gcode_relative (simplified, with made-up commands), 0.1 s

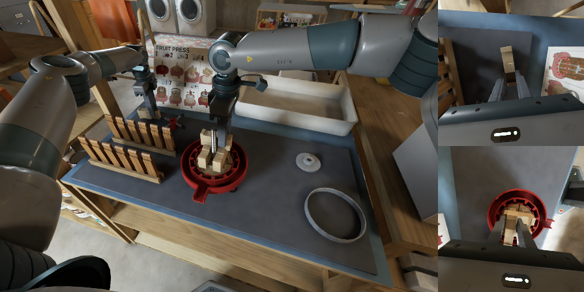R 547 132 171, 1 1 -100, -100 2 -1, 35. L 752 539 52, 0 0 -100, 98 19 0, 25. Base. Head 17 46. Camera 134 26 582, 66 20 -72, 29 -96 0

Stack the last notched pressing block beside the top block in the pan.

T1 G91 G1 X-0.2 Y0.2 Z1.1 A0.0 B0.0 C0.0 S39.7
T2 G91 G1 X-0.4 Y-0.2 Z1.4 A0.0 B0.0 C0.0 S1.0
